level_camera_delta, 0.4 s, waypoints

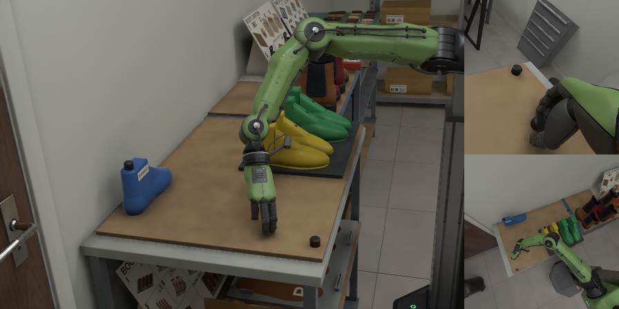R 37 718 1198, 0 100 0, 4 0 -100, 35, tips 15 22 125, 23 72 125, 6 72 125, -10 41 66. Base. Camera 746, -3 41 91, 100 7 0

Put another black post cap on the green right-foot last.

R501499500500500500497t500504500i500497500m500497500r500500500 B500500500
